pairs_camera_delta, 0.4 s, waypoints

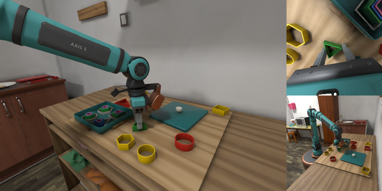R -20 111 582, 4 94 33, -19 -32 93, 50. Base. Camera 340, -5 -94 -34

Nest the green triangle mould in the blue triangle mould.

position x=-18 y=-28 z=-8 rotation rx=-0.4 ry=-7.7 rz=-2.7 grip=-4 | base forward=+0 left=+0 turn_left=+0.0
